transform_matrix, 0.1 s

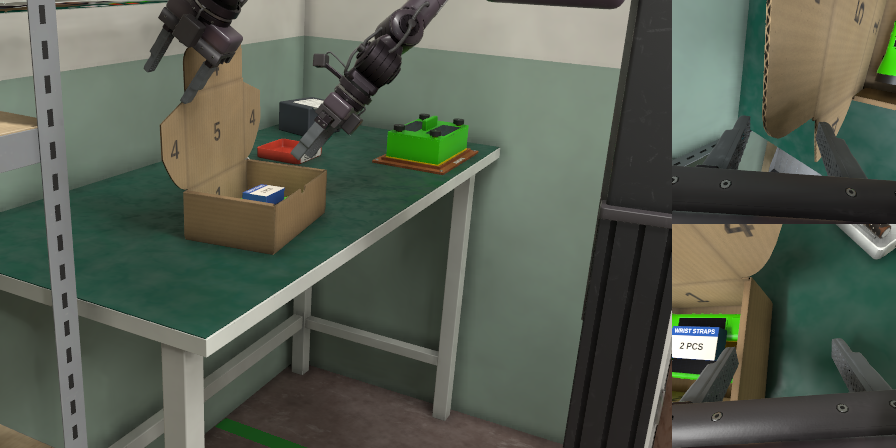R 476 -156 96, 55 26 -79, 16 -96 -21, 91. L 583 124 255, 56 1 -83, -83 -2 -56, 64. Base. Camera -68 1154 458, 32 -89 -33, -93 -36 4
right matrix: 0.821 0.159 0.548 0.476 0.011 -0.965 0.262 -0.156 0.571 -0.209 -0.794 0.096; gripper: 0.091
left matrix: 0.018 -0.829 0.559 0.583 -1.000 -0.016 0.009 0.124 0.001 -0.559 -0.829 0.255; gripper: 0.064
base: 0.000 0.000 0.000

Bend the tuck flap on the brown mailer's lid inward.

right matrix: 0.821 0.158 0.548 0.475 0.010 -0.965 0.263 -0.156 0.571 -0.210 -0.794 0.096
left matrix: 0.013 -0.827 0.562 0.583 -1.000 -0.011 0.008 0.078 0.000 -0.562 -0.827 0.256
